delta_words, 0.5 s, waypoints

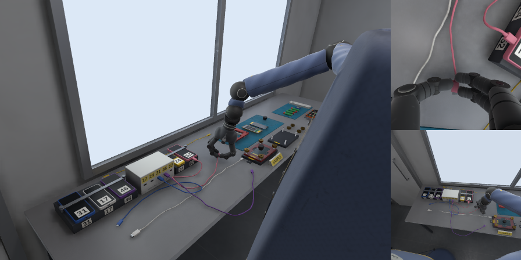R 143 673 1087, -19 97 12, -92 -22 31, 5, tips 0 -17 159, 15 7 161, -15 14 160. Base. Camera 707, 2 44 90, 100 -4 0

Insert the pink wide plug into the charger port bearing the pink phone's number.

R left 19 up 81 near 20 ccw 7 tipright 1 close 5t500506497i500494497m500496498 B500500500
